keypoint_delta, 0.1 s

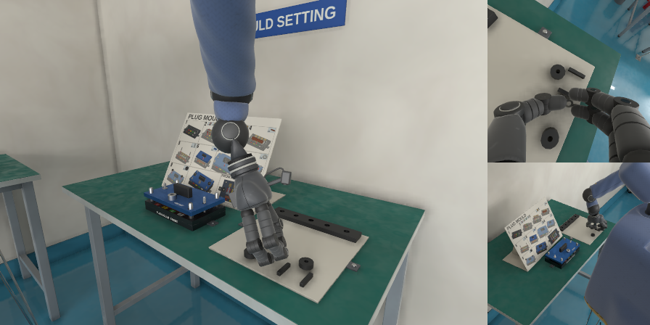R 68 323 489, 36 88 -30, -29 -20 -93, 4, tips 0 -15 158, 15 9 159, -15 15 161. Base. Camera 1136, 0 26 97, 100 1 0

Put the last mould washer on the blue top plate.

R483474519492505508497507516t500503499i500500500m500497499 B500500500
